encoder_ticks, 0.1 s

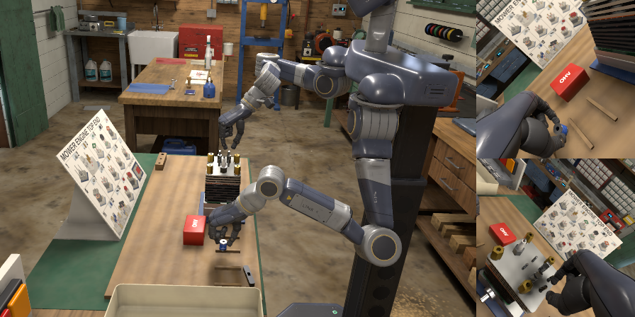R joints 43 90 -89 124 54 -74 70, 427 -80 214, 4 2 -100, 96 28 4, 5, tips 15 33 124, 16 60 126, 7 46 63, -10 41 57, -22 41 51. L joints 88 28 -89 114 32 -74 -3, 437 240 64, 0 0 -100, -97 26 0, 7, tips 15 -31 124, 16 -63 125, 6 -44 74, -10 -40 65, -21 -39 59. Torso joints 641. Base. Camera 456 1158 722, -4 -91 -41, -100 2 6
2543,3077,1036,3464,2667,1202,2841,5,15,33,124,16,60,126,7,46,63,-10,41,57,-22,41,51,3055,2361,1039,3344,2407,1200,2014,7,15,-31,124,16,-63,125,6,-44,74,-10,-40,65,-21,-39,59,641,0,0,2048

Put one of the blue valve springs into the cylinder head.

2711,3055,997,3474,2723,1361,2594,8,15,30,124,15,63,126,7,45,67,-10,40,63,-21,39,56,2890,2407,1134,3396,2394,1113,2140,0,15,-40,121,16,-55,123,6,-44,71,-10,-40,63,-20,-39,56,644,0,0,2048
